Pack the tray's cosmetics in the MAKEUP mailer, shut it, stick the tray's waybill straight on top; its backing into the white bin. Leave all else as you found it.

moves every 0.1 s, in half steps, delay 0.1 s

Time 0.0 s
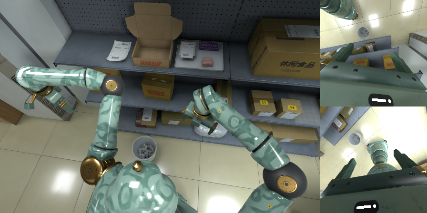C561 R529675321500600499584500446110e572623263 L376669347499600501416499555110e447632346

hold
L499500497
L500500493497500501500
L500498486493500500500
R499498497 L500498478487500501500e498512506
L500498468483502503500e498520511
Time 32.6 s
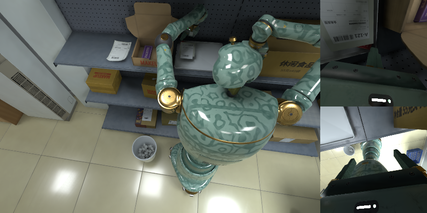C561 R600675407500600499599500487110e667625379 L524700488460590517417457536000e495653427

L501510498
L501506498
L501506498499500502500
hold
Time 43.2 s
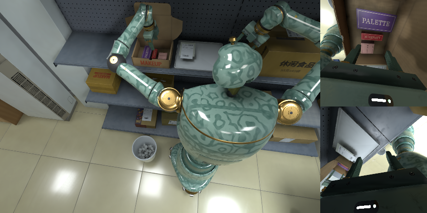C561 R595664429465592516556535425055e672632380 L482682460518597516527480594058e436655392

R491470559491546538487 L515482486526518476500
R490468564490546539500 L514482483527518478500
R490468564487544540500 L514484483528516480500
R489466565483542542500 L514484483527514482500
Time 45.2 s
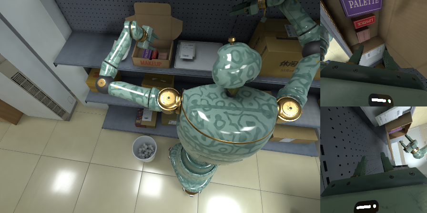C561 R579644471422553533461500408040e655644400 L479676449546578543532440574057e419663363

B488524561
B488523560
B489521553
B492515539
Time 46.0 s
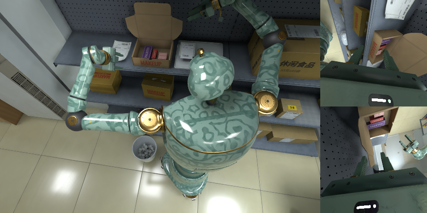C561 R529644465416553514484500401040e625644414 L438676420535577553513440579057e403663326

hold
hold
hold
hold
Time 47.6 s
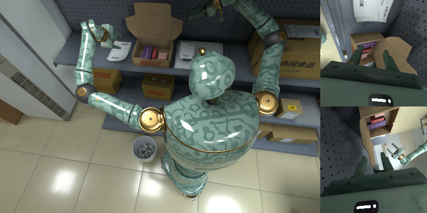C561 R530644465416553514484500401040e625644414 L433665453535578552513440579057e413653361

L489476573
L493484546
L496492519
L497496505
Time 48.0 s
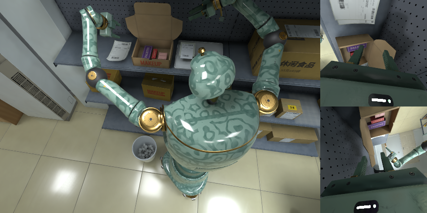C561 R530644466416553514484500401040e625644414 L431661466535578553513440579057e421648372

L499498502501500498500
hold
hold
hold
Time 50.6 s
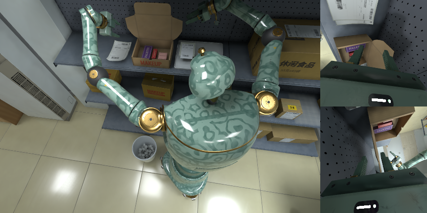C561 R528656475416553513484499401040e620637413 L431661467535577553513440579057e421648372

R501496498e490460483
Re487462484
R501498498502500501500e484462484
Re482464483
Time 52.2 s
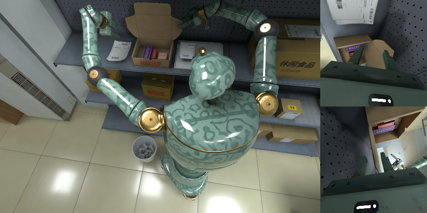C561 R517664476416553513484500401040e607629411 L431660467535577553513440579057e421648372

hold
R501498498
hold
R499498497503500499500
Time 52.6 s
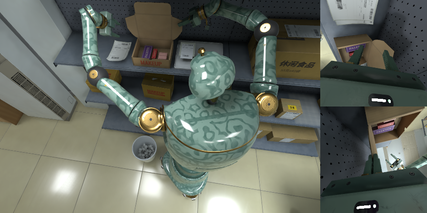C561 R517664476416553513484499401002e607629411 L431661467535577553513440579057e421648372

R499500484517500497500
R496502471531502494500
R496504463536500493500
R497506462536500493500
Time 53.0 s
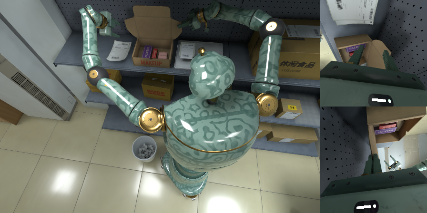C561 R516664472418552522483516403002e611626409 L431661467535577553513440579057e421648372

R495510465536500493500
R495514465537500492500
R494516467537498492500
R494516469536498490500
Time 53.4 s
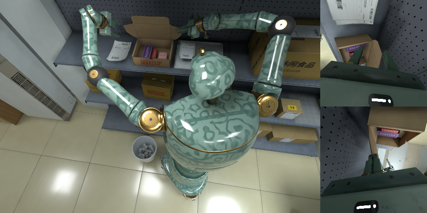C561 R515666464420547536485543411002e616620403 L431661467535577553513440579057e421648372

R494514477529500493500
R496512485521500495500
R498506492
hold
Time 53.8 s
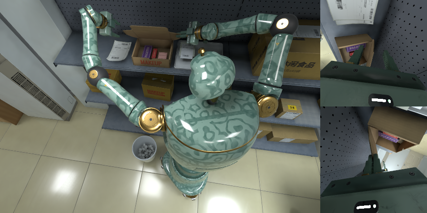C561 R514669459421542544487560421002e614615400 L431661467535577553513440579057e421648372

hold
R500500500501502498500 L544514506
L583530513500498500500e494518498
L570526511e497512501
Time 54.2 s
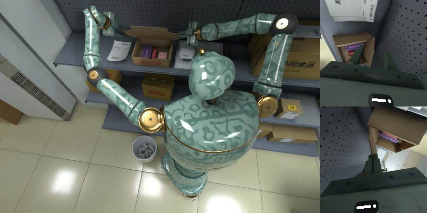C561 R514669459421542545487559421002e614615400 L440664468535577553512440579057e421650372

L538514504500500500460
L514506500500500500460
L503500499500500500461
hold
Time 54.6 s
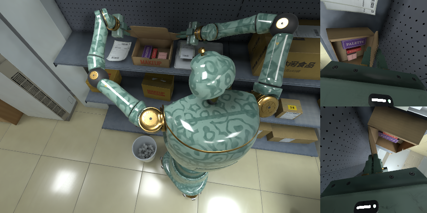C561 R514669459421542545487560421002e614615400 L445666469534577553512440579002e421651373

R500500500500502500500 L501500498498498499500
R500500500497514508500 L500500500494488491500
R498500499495526518500 L502498501489476485500
R498500499493530522500 L502498501486470481500
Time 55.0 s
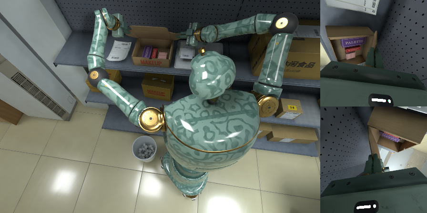C561 R514669459422539549479558421002e613614399 L445666469534577553504442581002e421651373

R496498499491532520500 L503498502485470480500
R496498499491532520500e464486490 L503498502484468482500
R496498499491534520500e473500501 L504498501485468483500
R494498501491534520500e477508509 L504498501487468484500
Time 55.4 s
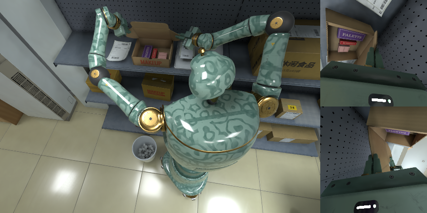C561 R514669459432529567448545428002e605610397 L446665470533579552473454585002e422650374

R494500501491532520500e480514515 L506498502486468485500
R492498502492534519500e478518519 L506496502484466484500
R492496502490536518500e468514515 L506498502484464484500
R489496502490536518500 L507498500486464485500
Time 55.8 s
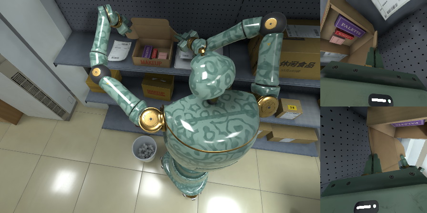C561 R513669459445526579428534439002e602613399 L447664470529581552451466580002e424649375

R489496502490534518500 L509498501486466485500
R489496502491534516500 L511498502485466487500
R488496504491532513518 L511498502486464488500
R481500499 L510500500491464489500
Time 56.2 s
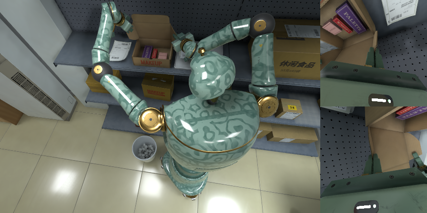C561 R511668460465526590411520459002e591613398 L448663471523583550428480566002e426647377

R474504492497498501530 L511502495496466488500
R475504488499482494500 L509502494497466486500
R479502488498472492504 L511502495496468488500
R482502490498468492500 L513502495496468488500
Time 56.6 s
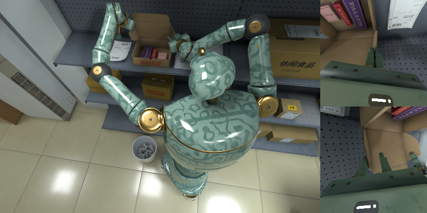C561 R506669458462529588413521456037e586613398 L450663470517583553412488545002e425647376

R484502491500468490500 L515502496496468488500
R487502494498468489500 L515502496496468488500
R490502493498468489500 L515502496496470488500
R495504494502468489500 L513504492501476488500
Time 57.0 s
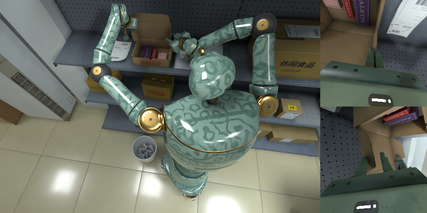C561 R503669457445534577427526437037e594614400 L452664469510582556402497521002e425647376

R497508491508470488500 L512508489506484492500e487542501
R497514486515474486500e517508507 L507514483515492493500e482590505
R498520482522476486500e515516513 L499520477521498495500e479612495
R497524479525478485500 L493524476525502495500e480610484
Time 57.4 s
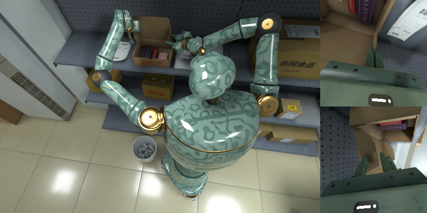C561 R503672454433533566447540426037e601617403 L453666466508575566400502509002e421664375

R501524481525480485500 L493524478524504497500e484600474
R504524483526480484500 L493524478524506500500e489588470
R506524487524478483533 L495524479523508501500e493578468
R519506511514476480500 L495516487513506502500e496546481
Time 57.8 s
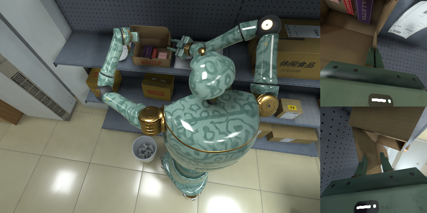C561 R504678450426530561465560428038e604620406 L452671461512559580401501514002e418684368

R530488530502474479540
R524488526496476481522
R507492512496482485500
R486498503498490492500
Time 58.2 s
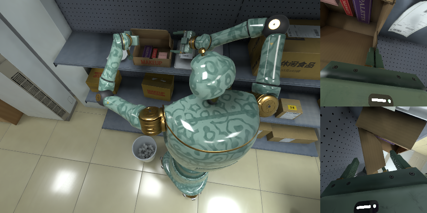C561 R508676455422541547486563423091e609618403 L452671461512558581401500514002e417685368

R473500501
R466500504
R466498504500500500473 L501502498497500498520
R477498501
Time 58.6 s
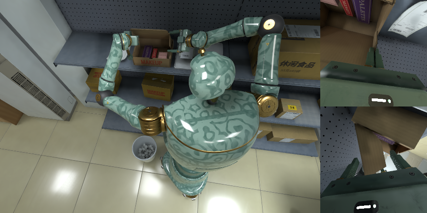C561 R502676455422542546488563423091e604618404 L452671461512558581401500515002e417686368

hold
hold
hold
hold
L495474465
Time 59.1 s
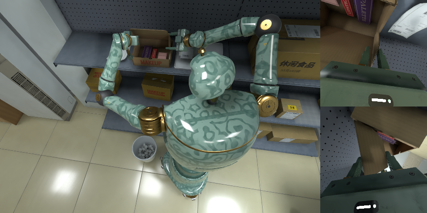C561 R500676456422541546488563423065e601618404 L452672461513559580401501515022e417685368

L484452435501502503500
L455450442500504507500
L434458462501510513508
L449456468502520526500
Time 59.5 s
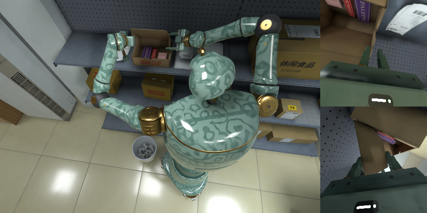C561 R500676455422541546488563423065e601618404 L447664451512559580401499516022e413681362

L479446466502530540519
L508438467501534544500
L526436469501534544512
L539438478501534544500
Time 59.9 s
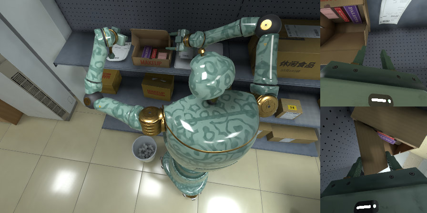C561 R500676455422541546488563423065e601618404 L442651444513561578412470538054e410668358

L551440486501536544507
L560446497501538544500
L565454508501538544500
L569464520502538543500
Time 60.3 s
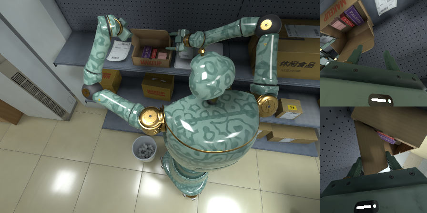C561 R500676455422541546488563423065e601618404 L453638441512565575441444558062e415655365

L570474533502538543500
L572486547504538544500
L571496556503538541500
L567506565502538540500
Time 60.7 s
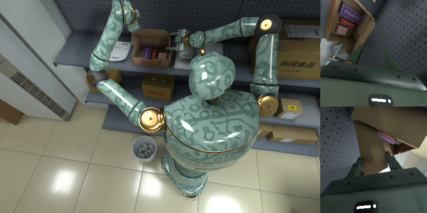C561 R500676455422541546488563423065e601618404 L468634450511568573482430569062e425646376

L559516562501534537500
L533536523493520522500
L507552478483508508500
L494558467476502503500
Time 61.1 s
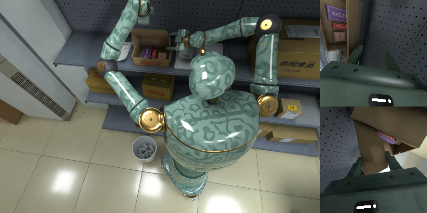C561 R500676455422541546488563423065e601618404 L479638459511572569511431571062e432644381

L495554475471500504500
L500560490468500505500
R501498503 L502570501468500505500
L500576507471500504500
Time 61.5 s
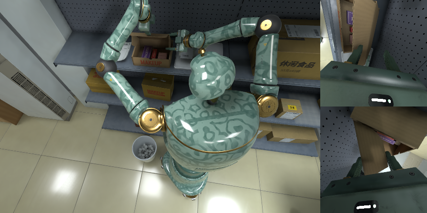C561 R500676455422541547488564424065e601618404 L478651453508587549514450585062e432644382

L501572513476500503490
L502558518482498502500
R499498497497500501500 L503544524487498501485
L503532524492500502500
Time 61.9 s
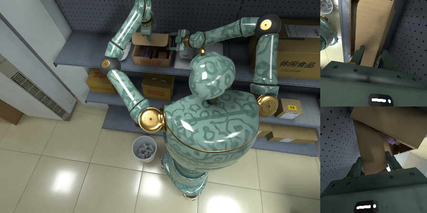C561 R501676456422541547488564424066e601618404 L478664456505594534515466593040e436646386

R498498496497498501522 L504524519494500501494
L501516513
R500500500 L499512504503498499497
R500500500500500500500
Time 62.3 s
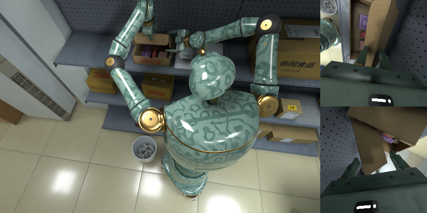C561 R500676455422541546488563423088e601618404 L478667458505595531516468594032e438647387

R506500499
R539500495
R566500492 L499506502501500498500
R552500492 L499516494512500496500
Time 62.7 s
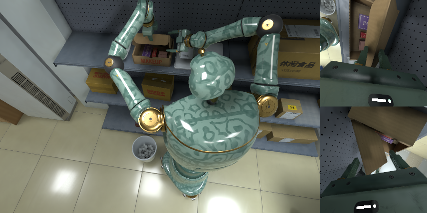C561 R504676455422541547488563423088e605618403 L478668458505594532516467593031e438647387

L497528483525498495500
L492532480531498494500
L492534480531498494500
L495534482529498496500
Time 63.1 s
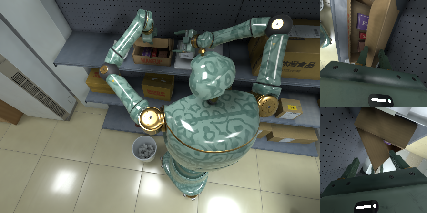C561 R510676454422541546488563423088e611618403 L478673455508587549514450585031e426659381

L497534483529500496500
L496534485531500494500
R500500500 L496534488531500494500
L497536491529500496500
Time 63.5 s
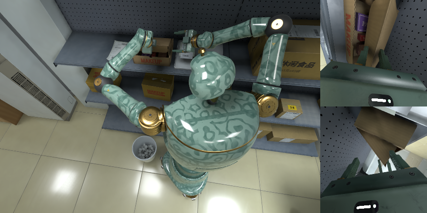C561 R510676454422541546488563423088e611618403 L477679452510574566512433573031e420668374

L497534491525500495503
L497520493501500498500
L499504494476498503508
L501498496465498505500
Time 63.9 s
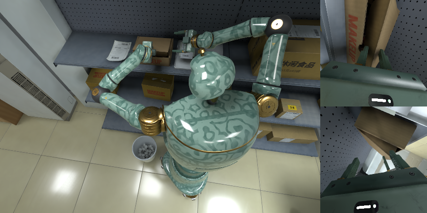C561 R510676454422541546488563423088e611618403 L477686450512566574511425565031e417675370

L503500492463500504515
L501500488463500504500
L499500487465500505515
L499502484465500505500
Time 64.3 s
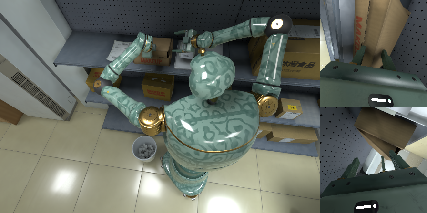C561 R510676454422541546488563423088e611618403 L477685448509582556513443581047e420668375

L498502482471500504518
L497508479483500503500
L497514479
L497526483503500499500
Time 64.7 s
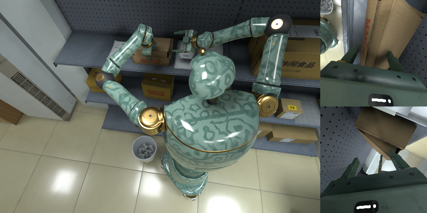C561 R510676454422541546488563423088e611618403 L476687444506592538515462591080e423663377

L497534491506500499500
L499534494
L499528497
L499522497500500500500
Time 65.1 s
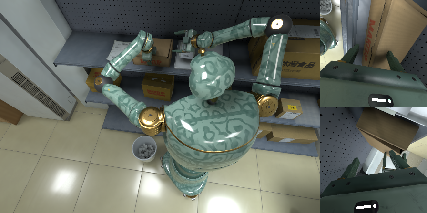C561 R510676454422541546488563423088e611618403 L476693442506591540515459590080e421667375

L500516500
hold
hold
hold
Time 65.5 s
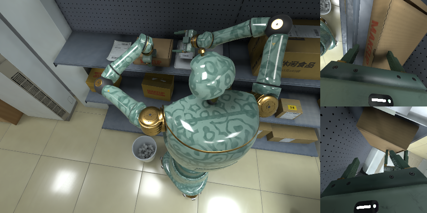C561 R510676454422541546488563423088e611618403 L476696442506591541515459590080e420669375

hold
hold
R499500502
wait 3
R506510492507512493497 L499460497
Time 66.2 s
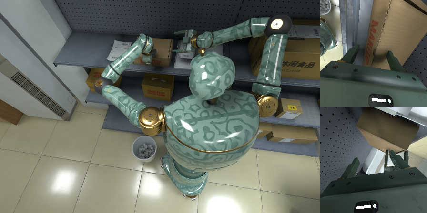C561 R510676454422541546488563423088e611618403 L476696442506591541515458590080e420669375

R513520485513524485500 L499418497498502499500
R519522479515528481486e429446451 L502406494499512494500
R521520480518530481471e433462459 L503422492498524489495
R521524483516530480500e437476469 L505444493500534483500
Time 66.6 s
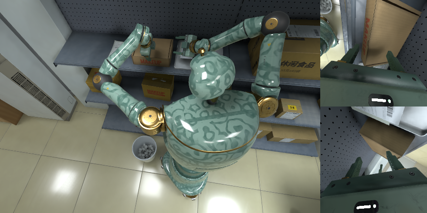C561 R514681451438544565482573434056e598608394 L476678441514591539521459589075e421661375

R521526483515528479486e439486475 L505462493500538478491
R520524482515528479500e440492481 L501468491502540479500
R519522479515530479489e442500485 L502470489505540479492
R522522479515530479500e444508490 L503470488506540477500
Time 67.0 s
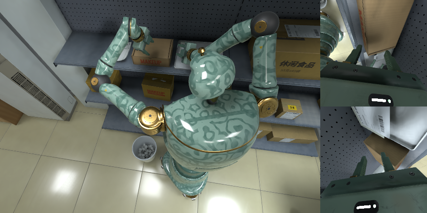C561 R518686447460543581482583447031e586607390 L477671440539587532540453579058e419662373

R522522479512528479500e446512494 L501468488507538476492
R521520480512528479500e446516497 L499468487509536477500
R520522477510530478500e444524500 L500468486511538476492
R521522476510530478500e446528502 L499468484512538475500
